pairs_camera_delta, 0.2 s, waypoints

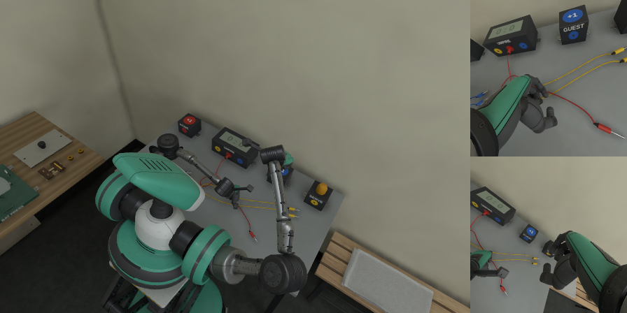R 144 52 1061, -7 65 75, 55 -61 58, 12, tips 17 28 106, 18 66 108, 6 44 74, -10 40 66, -21 39 60. L 10 221 1322, 14 82 56, -13 57 -81, 12, tips 17 -28 106, 17 -66 108, 6 -43 74, -10 -40 66, -21 -39 59. Base. Camera 1230, 7 -65 -75

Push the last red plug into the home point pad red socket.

R: position x=+0 y=+0 z=+0 rotation rx=-0.1 ry=-0.2 rz=+0.2 grip=+1 thumb thumb_x=+1 thumb_y=+0 thumb_z=+1 index index_x=+0 index_y=-1 index_z=+0 middle middle_x=+0 middle_y=+0 middle_z=+1 ring ring_x=+0 ring_y=+0 ring_z=+0 little little_x=+0 little_y=+1 little_z=+0 | L: position x=+47 y=+73 z=-36 rotation rx=+4.6 ry=+22.0 rz=+19.7 grip=+1 thumb thumb_x=+0 thumb_y=+1 thumb_z=+0 index index_x=+0 index_y=+0 index_z=+0 middle middle_x=+0 middle_y=+0 middle_z=+0 ring ring_x=+0 ring_y=+0 ring_z=+0 little little_x=+0 little_y=+0 little_z=+0 | base forward=+0 left=+0 turn_left=+0.0
